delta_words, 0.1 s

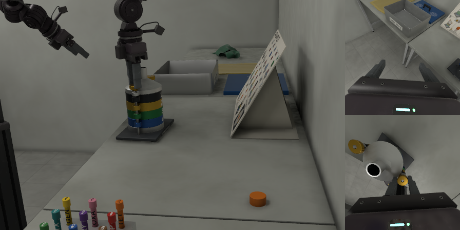R -123 266 1179, 1 100 0, 46 0 -89, 28. L -362 226 1568, 59 70 40, 56 0 -83, 95. Base. Camera 438, -2 30 95, 100 5 0

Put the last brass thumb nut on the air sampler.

R left 2 down 1 near 1 cw 27 close 12 L right 0 B500500500
